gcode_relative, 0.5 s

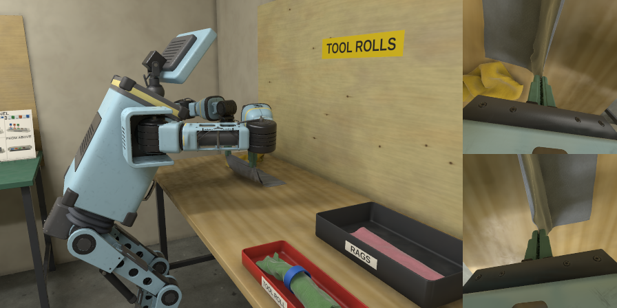R 490 -90 100, 1 1 -100, 100 9 1, 3. L 473 138 100, 0 0 -100, -100 -8 0, 3. Base. Camera -137 -1403 501, 37 90 -24, 92 -38 -2

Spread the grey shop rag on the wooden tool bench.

T1 G91 G1 X50.6 Y1.2 Z28.8 A0.0 B1.6 C0.1 S0.0
T2 G91 G1 X50.3 Y1.8 Z28.3 A-0.4 B2.0 C-0.1 S4.6
